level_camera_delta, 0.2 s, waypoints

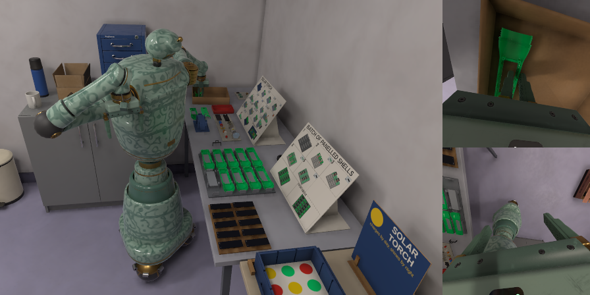R -325 578 1069, 2 100 0, -84 1 -55, 110. L -100 867 2201, 0 100 8, 100 -1 9, 13. Base. Camera 895, 3 51 86, 100 -6 0

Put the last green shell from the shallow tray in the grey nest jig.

R500500500 L500500500500500500487
